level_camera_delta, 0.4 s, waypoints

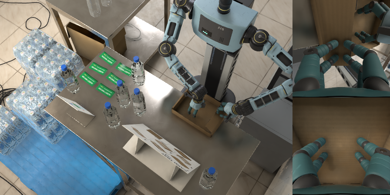R 213 1823 878, 0 100 0, 59 0 81, 64, tips 19 -40 131, 19 40 131, -19 40 131, -19 -40 131. L 353 1743 822, -41 86 32, -68 -52 52, 10, tips 19 12 130, 19 -14 131, -19 -14 131, -19 12 130. Base. Camera 1840, -4 88 47, 100 5 0

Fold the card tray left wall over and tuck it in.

R500500498500501500499t500500500i500501501m500499500r500501500 L500500498500500500506t500505502i500499500m500499500r500505501 B500500500
